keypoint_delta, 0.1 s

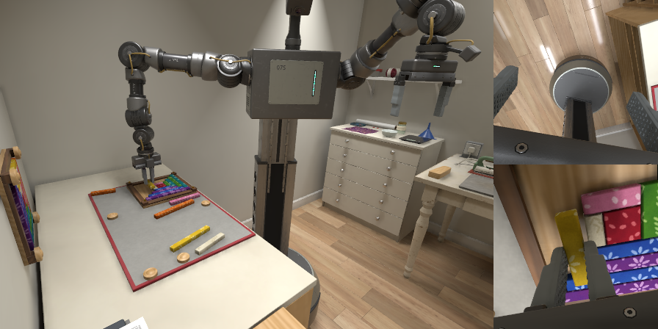R -425 488 1073, 0 100 0, 77 0 64, 19. L 433 93 665, 0 100 0, -99 0 -12, 110. Base. Camera 562, 1 35 94, 100 -3 0

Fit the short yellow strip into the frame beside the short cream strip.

R496501507513501512485501488 L500500500 B500500500
